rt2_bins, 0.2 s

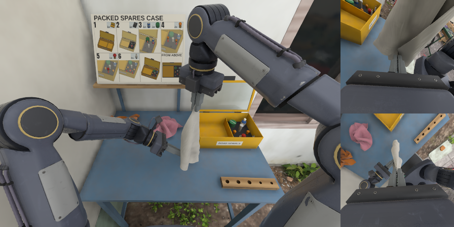R 410 -81 413, 0 0 -100, -68 -73 0, 2. L 401 -36 175, -16 -86 -48, -92 -6 39, 1. Base. Head 0 41. Camera 57 0 697, 75 0 -66, 0 -100 0

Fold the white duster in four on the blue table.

0 128 127 127 133 128 123 255 128 134 130 132 125 128 255 128 128 128 128 128
